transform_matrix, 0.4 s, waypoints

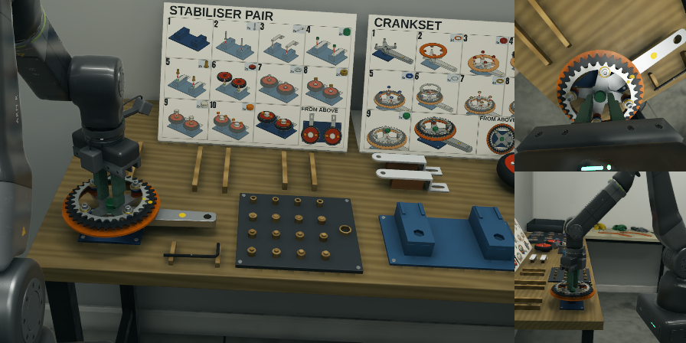R 444 -99 65, 0 0 -100, -62 -78 0, 26. Base. Camera -441 -231 737, 81 -11 -57, -10 -99 5
matrix: 0.783 -0.623 -0.004 0.444 -0.623 -0.783 0.000 -0.099 -0.003 0.002 -1.000 0.065; gripper: 0.026
base: 0.000 0.000 0.000

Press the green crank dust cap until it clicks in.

matrix: 0.783 -0.623 0.004 0.444 -0.623 -0.783 0.002 -0.099 0.002 -0.004 -1.000 0.068; gripper: 0.000
